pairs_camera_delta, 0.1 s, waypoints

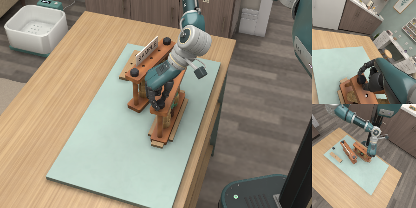R 11 -5 1212, 0 69 72, -96 21 -20, 5, tips -1 31 125, 31 59 126, 7 45 69, -10 42 61, -22 41 56. Base. Camera 1064, 0 -69 -72

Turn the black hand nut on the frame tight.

position x=+0 y=+0 z=+0 rotation rx=+0.1 ry=+0.3 rz=+0.4 grip=-5 thumb thumb_x=+9 thumb_y=+7 thumb_z=+0 index index_x=-7 index_y=-8 index_z=-2 middle middle_x=+0 middle_y=+0 middle_z=-1 little little_x=+1 little_y=+0 little_z=-1 | base forward=+0 left=+0 turn_left=+0.0
